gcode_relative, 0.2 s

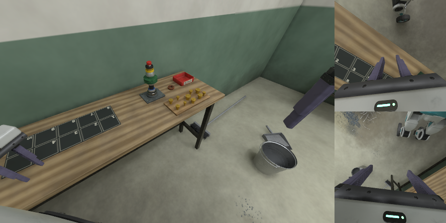R 398 -299 326, 0 0 -100, 0 100 0, 128. L 213 506 107, 0 0 -100, -100 -1 0, 42. Base. Camera 148 17 547, 70 15 -70, 21 -98 0

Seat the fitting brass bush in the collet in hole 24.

T1 G91 G1 X-0.4 Y-0.3 Z0.0
T2 G91 G1 X1.1 Y-1.1 Z0.1
M100 (base) 27.9 -1.0 -3.9
